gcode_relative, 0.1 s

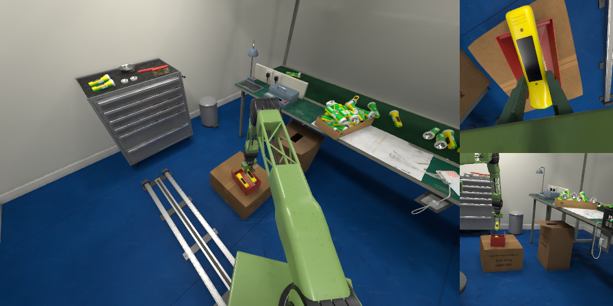R 879 259 475, 5 1 -100, -70 71 -3, 35. Base. Camera 18 213 1597, 67 15 -73, 22 -98 0

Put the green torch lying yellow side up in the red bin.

G91 G1 X-2.7 Y3.3 Z-6.1 A0.2 B0.2 C0.2 S24.0
